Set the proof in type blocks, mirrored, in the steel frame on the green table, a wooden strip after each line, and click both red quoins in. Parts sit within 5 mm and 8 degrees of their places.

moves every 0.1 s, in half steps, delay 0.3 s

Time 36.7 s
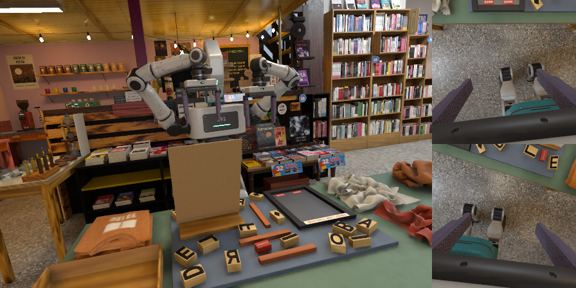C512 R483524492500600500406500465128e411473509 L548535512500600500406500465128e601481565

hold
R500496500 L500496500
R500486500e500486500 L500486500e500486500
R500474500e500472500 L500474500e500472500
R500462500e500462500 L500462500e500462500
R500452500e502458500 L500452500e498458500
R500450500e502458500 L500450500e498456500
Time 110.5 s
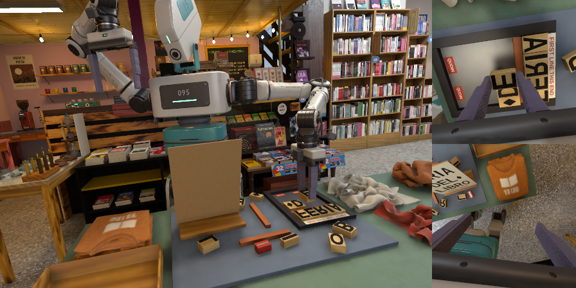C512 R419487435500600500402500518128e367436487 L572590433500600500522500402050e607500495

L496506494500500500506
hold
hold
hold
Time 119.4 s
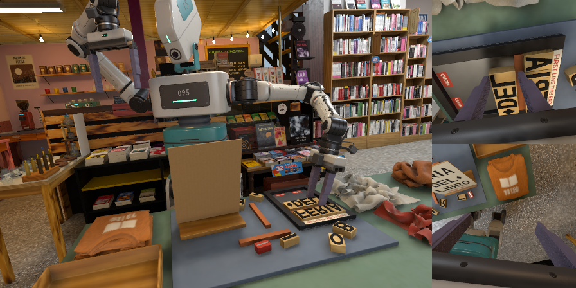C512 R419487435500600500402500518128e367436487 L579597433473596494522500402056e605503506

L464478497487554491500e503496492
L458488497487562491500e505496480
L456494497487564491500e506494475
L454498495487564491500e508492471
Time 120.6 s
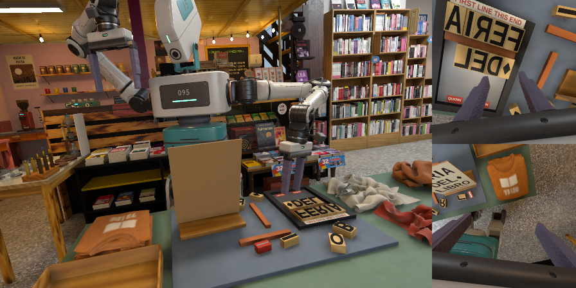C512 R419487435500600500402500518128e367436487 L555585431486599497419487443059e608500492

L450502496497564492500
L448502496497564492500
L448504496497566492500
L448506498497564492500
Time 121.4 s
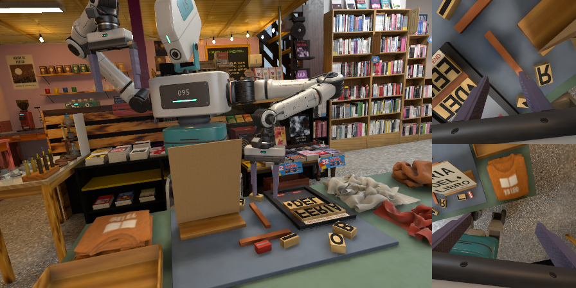C512 R419487435500600500402500518128e367436487 L533587430498600499408498540059e601498457

L490506499500506500500
hold
hold
hold
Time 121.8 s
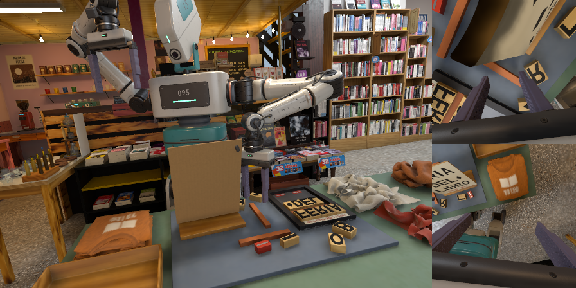C512 R419487435500600500402500518128e367436487 L526589429500600500421500561059e595497445

B495500500
B483500500
B468500500
B457500500
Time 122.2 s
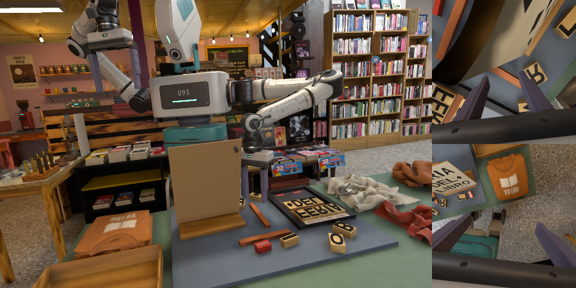C512 R419487435500600500402500518128e367436487 L525589429500600500421500562059e595497445

B452500500
B455500500
B466500500
B483500500
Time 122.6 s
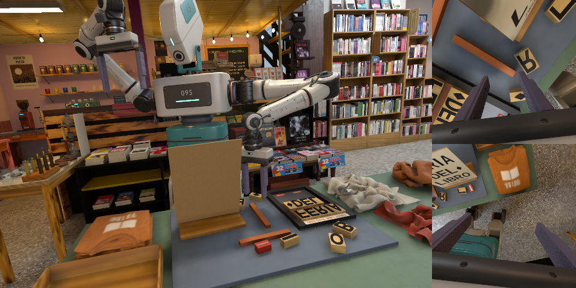C512 R422487448500600500402500518128e370436499 L528589441500600500421500562059e597497457

hold
hold
hold
hold
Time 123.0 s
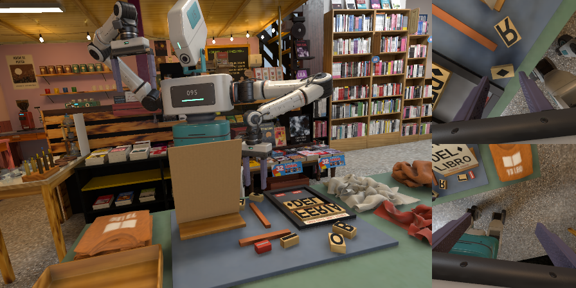C512 R425487464500600499402500518128e372436515 L531589457500600500421500562059e600497472

hold
hold
L500504500
L500526500
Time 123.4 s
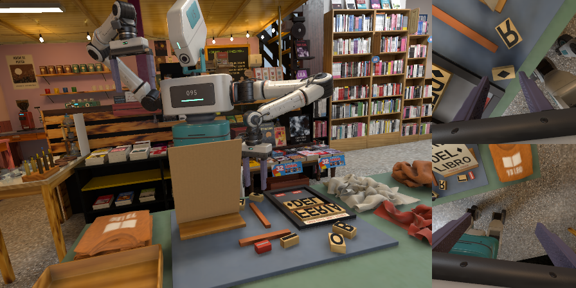C512 R424487462500600500402500518128e372436514 L530589456500600500421500562059e600497471

L502546500500502500500
L502544500
L500530500500500500487
L500516500
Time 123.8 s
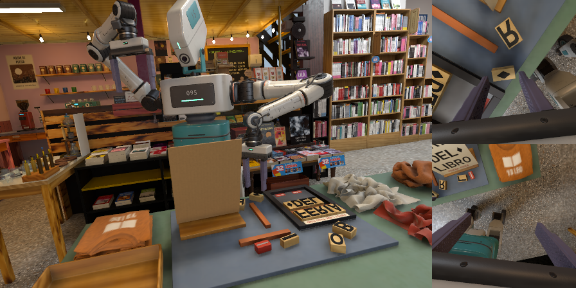C512 R424487462500600500402500518128e372436514 L530591456500600500421500561059e599498471

L500504500500498500500
L500500500
hold
hold
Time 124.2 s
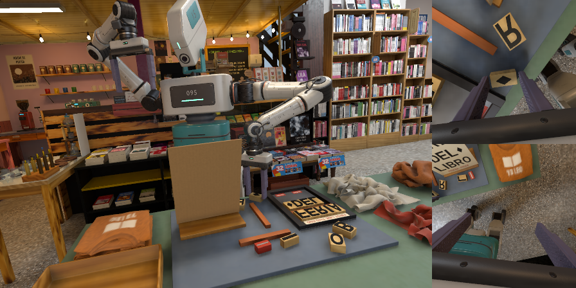C512 R424487462500600500402500518128e372436514 L530598455500600500421500562059e598500469

L500500500500500500495
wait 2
L500468502
L504438500500502500500
L525440490500512500500
L551458482500522500500
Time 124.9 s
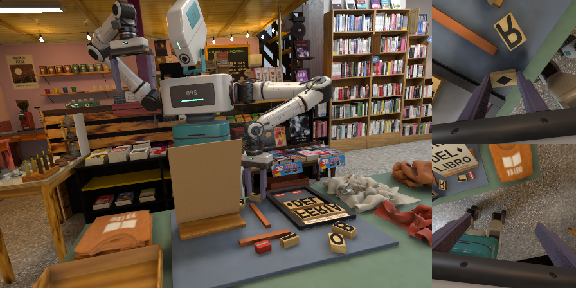C512 R424487462500600500402500518128e372436514 L530599455500600500421500561050e598500469

L572476473500528500500
L588490468500532500500
L594498467500534500500
L594502467500534498500
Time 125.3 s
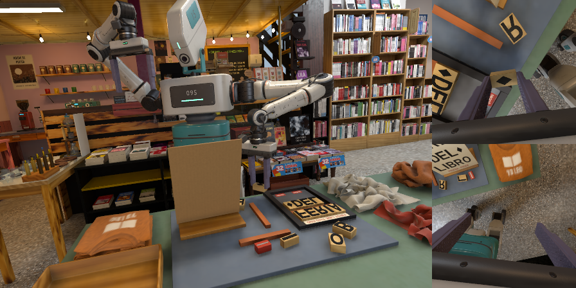C512 R424487462500600500402500518128e372436514 L536587454500600500427500568050e604497478

L594504467500534498500
L594504465498534498500
L594506465498532498500
L592508467500532498500
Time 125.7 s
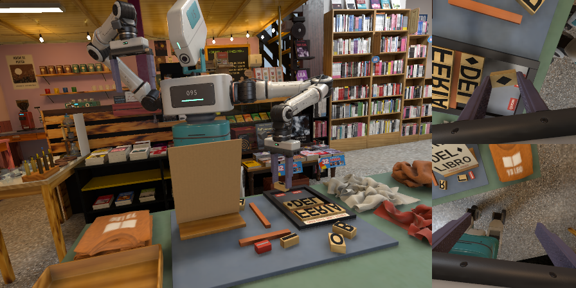C512 R424487462500600500402500518128e372436514 L556586447499600501446499584050e610497495

L578510472500526498500
L563512478498520498500
L541512485498514500500
L524510492
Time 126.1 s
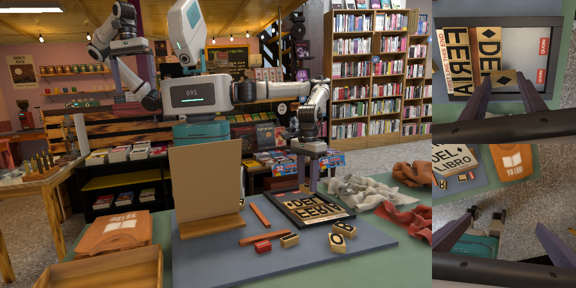C512 R424487462500600500402500518128e372436514 L577587439499600501468499595050e612498502

L510506497500502498500
hold
hold
hold
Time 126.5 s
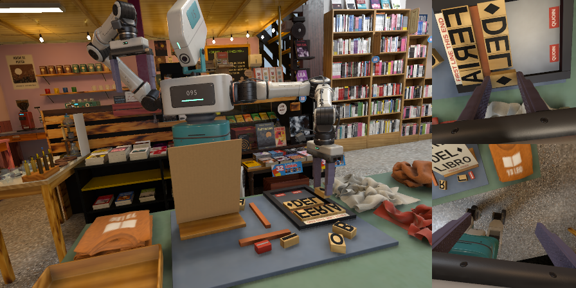C512 R424487462500600500402500518128e372436514 L587589436499600500478500598050e612498503

L498514500
L496526500
L496520500
L494512498
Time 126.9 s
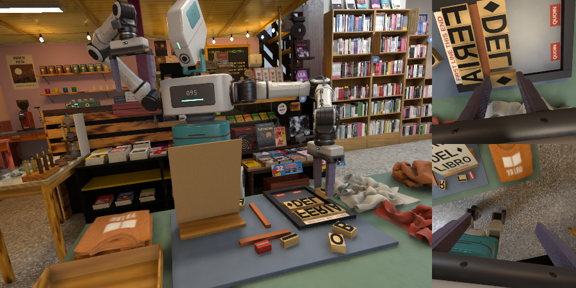C512 R424487462500600500402500518128e372436514 L588590436500600500479500598050e612498503

L496514498
L500518500
L500516498
L502510494500500500510
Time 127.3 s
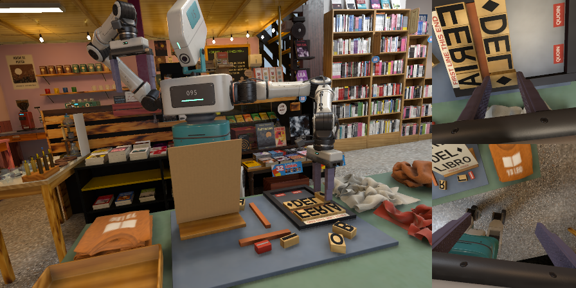C512 R424487462500600500402500518128e372436514 L587594436500600500479500598050e611498501

L502504494500500500506
L500502498
hold
hold
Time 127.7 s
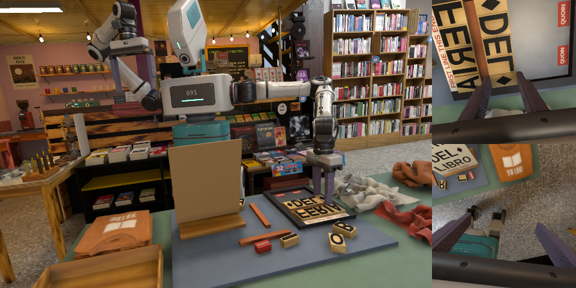C512 R424487462500600500402500518128e372436514 L587597435500600500479500598050e611498499

hold
hold
hold
L500474500
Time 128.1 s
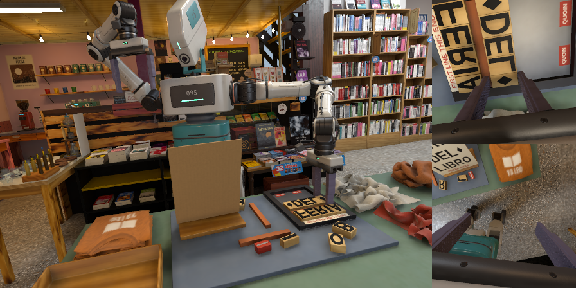C512 R424487462500600500402500518128e372436514 L587598435500600500479500598056e611498498

L496450498
L477448484
L454460467500498500469
L433476453
L422488443
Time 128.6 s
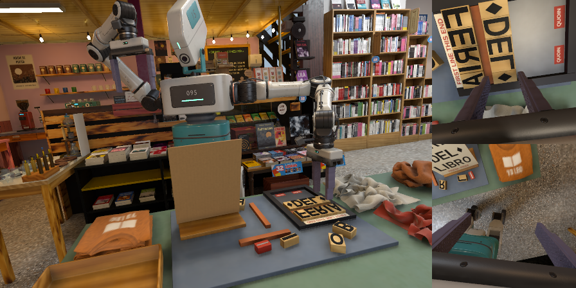C512 R424487462500600500402500518128e372436514 L586591435500600500479500598056e611498500

L416496442
L414500440e462494412
L416500440500498500500e452492415
L416500440e446498420
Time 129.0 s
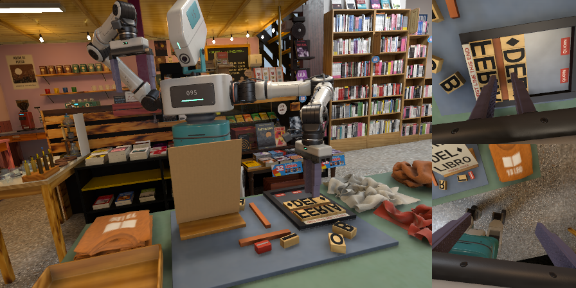C512 R424487462500600500402500518128e372436514 L571586423500600500478500598025e608497488

L416504442e443500424
L416504442e435500428
L416502440498498502500
L418506442
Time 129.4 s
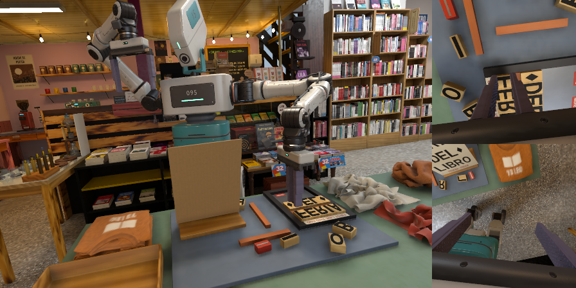C512 R424487462500600500402500518128e372436514 L552586410501600501477499597025e597496468

L430510451
L443510460
L462510473
L479510485
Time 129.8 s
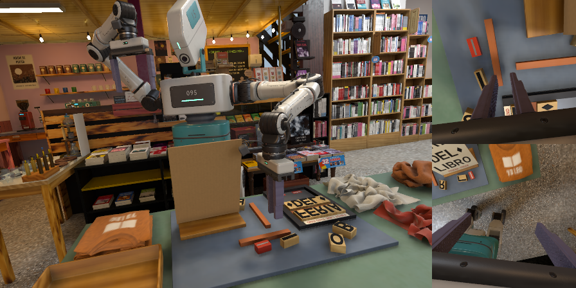C512 R424487462500600500402500518128e372436514 L533587397500600501476499597025e582497453

L491506493
hold
hold
hold
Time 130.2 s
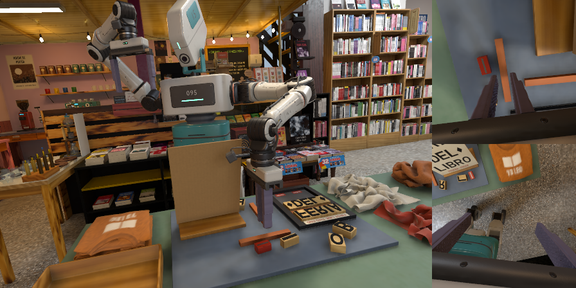C512 R424487462500600500402500518128e372436514 L526589392500600501476499597025e572500447

L502524502
L502546502500502498500
L500544502
L500530500e492508497
L500524500
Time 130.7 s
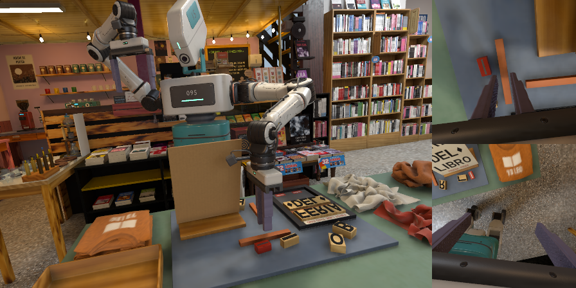C512 R424487462500600500402500518128e372436514 L526593392500600500476500597025e572501447

L500520500498500500487
L500512500500498500500
hold
hold
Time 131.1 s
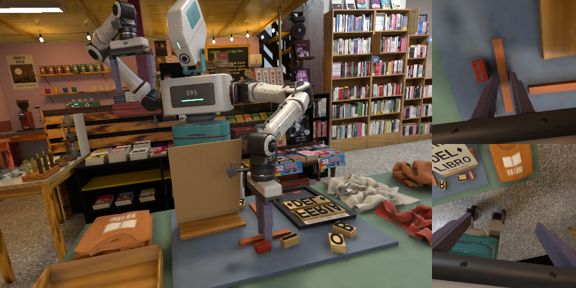C512 R424487462500600500402500518128e372436514 L526600392501600500477500597025e570504446

hold
L500500500500500500495
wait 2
L500468500
L502438504
L520438523
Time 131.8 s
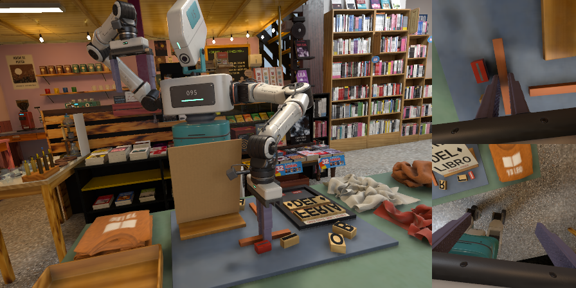C512 R424487462500600500402500518128e372436514 L526601392501600500476500597016e570505446

L539456547
L557474566e573474547
L566488580502502498500
L568498585
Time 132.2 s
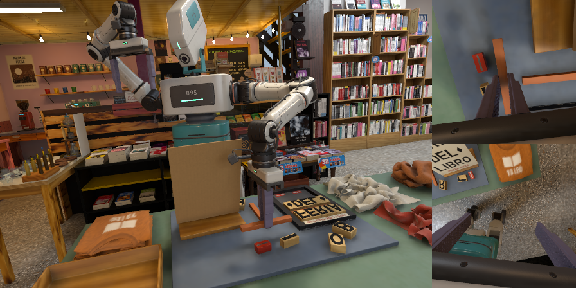C512 R424487462500600500402500518128e372436514 L529590395501600500476500597016e574500448

L570502585502502498500
L572504585
L572504585502500496500
L570506585
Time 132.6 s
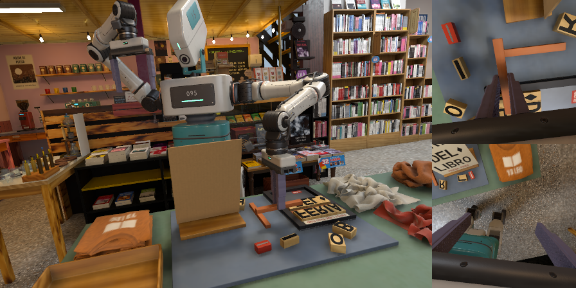C512 R424487462500600500402500518128e373437514 L543587413502600499477501597016e591497461

L568506581504502498500
L559508570
L546510557502500498500
L531512538
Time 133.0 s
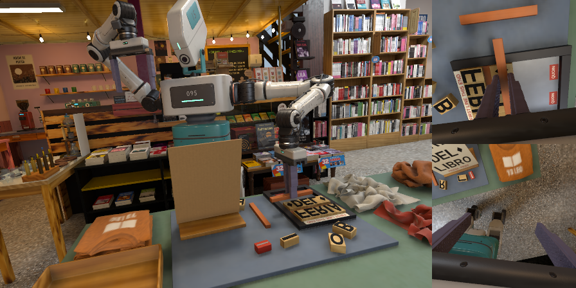C512 R424487462500600500402500518128e372437514 L559588432503600500478501597016e605498481

L518512521
L509508507
hold
hold
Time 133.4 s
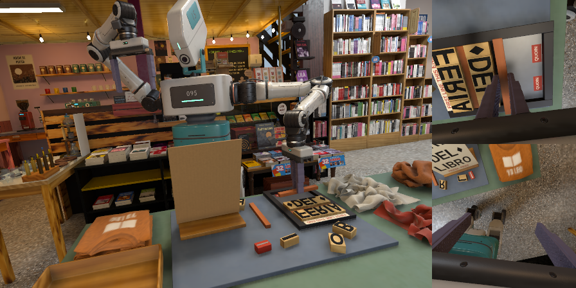C512 R424487462500600500402500518128e372437514 L568591443504600501478500598016e611498496

hold
L502520500
L502536500
L500528500
L496512498
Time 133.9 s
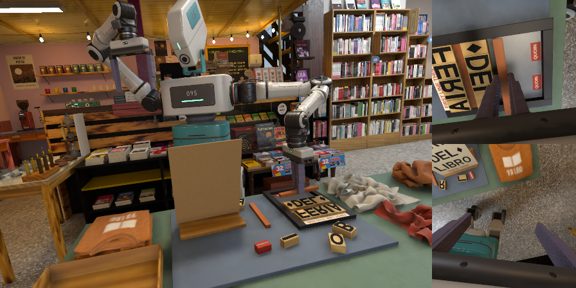C512 R424487462500600500402500518128e373437514 L569591444504600501478500598016e611498497

L496510500498500502500
L500514500498500506500
L502512500498500506500
L502508500498500504510
